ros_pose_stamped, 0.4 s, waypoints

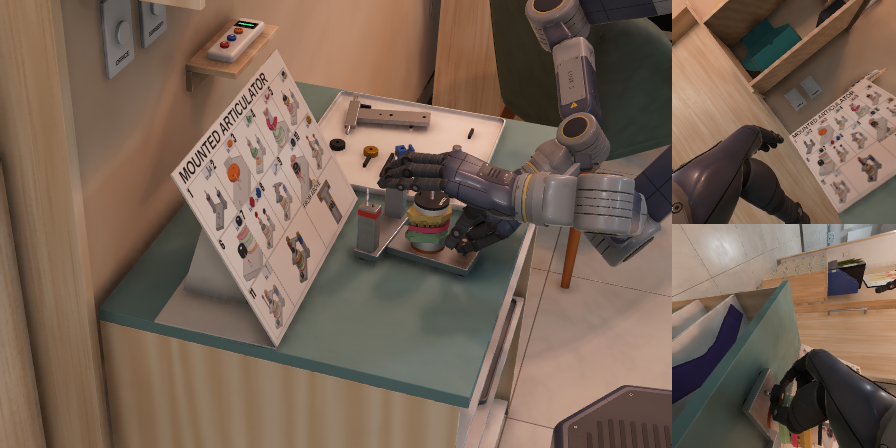R 465 114 48, 65 -21 -73, 30 95 0, 13, tips 15 28 124, 15 67 125, 6 45 63, -10 42 56, -22 42 51. L 532 387 278, 65 -18 -74, -71 19 -68, 96, tips 15 12 123, 21 -106 124, 4 -106 125, -13 -107 122, -28 -104 102. Base. Camera 493 1594 1054, 10 -82 -56, -99 -14 3
right_pose: {position: {x: 0.4650, y: 0.1145, z: 0.0481}, orientation: {x: 0.144, y: 0.919, z: -0.055, w: 0.363}}
right_gripper: {position: 0.0129}
right_thumb: {thumb_x: 0.0150, thumb_y: 0.0278, thumb_z: 0.1240}
right_index: {index_x: 0.0155, index_y: 0.0668, index_z: 0.1250}
right_middle: {middle_x: 0.0064, middle_y: 0.0446, middle_z: 0.0628}
right_ring: {ring_x: -0.0104, ring_y: 0.0423, ring_z: 0.0559}
right_little: {little_x: -0.0220, little_y: 0.0416, little_z: 0.0512}
left_pose: {position: {x: 0.5319, y: 0.3867, z: 0.2776}, orientation: {x: -0.569, y: 0.738, z: -0.288, w: 0.220}}
left_gripper: {position: 0.0960}
left_thumb: {thumb_x: 0.0150, thumb_y: 0.0120, thumb_z: 0.1231}
left_index: {index_x: 0.0211, index_y: -0.1057, index_z: 0.1242}
left_middle: {middle_x: 0.0040, middle_y: -0.1062, middle_z: 0.1253}
left_ring: {ring_x: -0.0125, ring_y: -0.1069, ring_z: 0.1215}
left_little: {little_x: -0.0281, little_y: -0.1044, little_z: 0.1022}
base: {forward: 0.0000, left: 0.0000, turn_left: 0.000}

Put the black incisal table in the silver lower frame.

right_pose: {position: {x: 0.4622, y: 0.1131, z: 0.0374}, orientation: {x: 0.142, y: 0.917, z: -0.047, w: 0.370}}
right_gripper: {position: 0.0000}
right_thumb: {thumb_x: 0.0169, thumb_y: 0.0446, thumb_z: 0.1191}
right_index: {index_x: 0.0176, index_y: 0.0507, index_z: 0.1203}
right_middle: {middle_x: 0.0063, middle_y: 0.0446, middle_z: 0.0627}
right_ring: {ring_x: -0.0107, ring_y: 0.0426, ring_z: 0.0556}
right_little: {little_x: -0.0215, little_y: 0.0416, little_z: 0.0512}
left_pose: {position: {x: 0.5319, y: 0.3868, z: 0.2776}, orientation: {x: -0.569, y: 0.739, z: -0.288, w: 0.220}}
